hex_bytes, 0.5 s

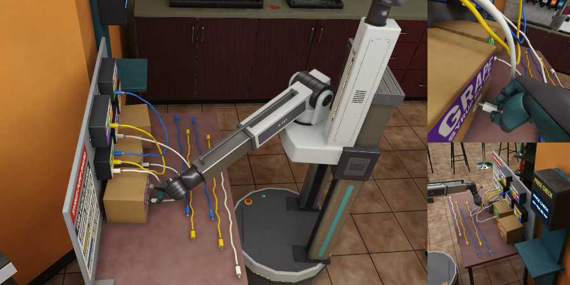R -157 1290 1070, -40 92 -5, 6 8 100, 9, tips 15 34 122, 24 58 122, 6 58 123, -8 29 64, -17 31 56. Base. Camera 2095, 4 66 75, 100 -6 0

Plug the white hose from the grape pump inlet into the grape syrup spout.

84C8078257F38107FAFFF800800800800800800800800800800800800800800800800800800
